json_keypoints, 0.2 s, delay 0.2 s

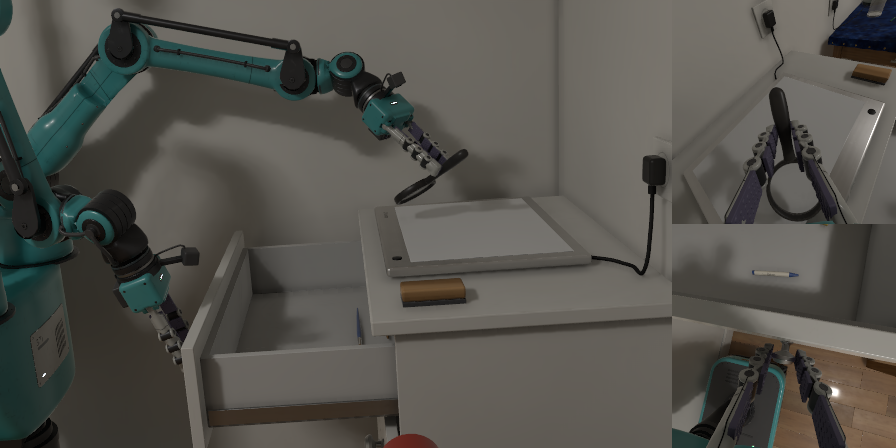R 416 -247 62, 32 17 -93, 0 -98 -18, 33. L 851 -10 294, 58 -54 -61, -70 -71 -4, 21. Camera 687 -1454 567, -2 97 -25, 100 0 -7
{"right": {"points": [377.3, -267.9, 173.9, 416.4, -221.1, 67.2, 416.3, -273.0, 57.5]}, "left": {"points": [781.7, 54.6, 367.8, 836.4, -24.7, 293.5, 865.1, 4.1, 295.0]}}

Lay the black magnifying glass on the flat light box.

{"right": {"points": [376.2, -266.9, 173.1, 413.4, -225.6, 64.5, 413.5, -268.0, 57.0]}, "left": {"points": [830.3, 34.0, 332.9, 899.0, -36.6, 263.6, 911.9, -21.3, 263.8]}}
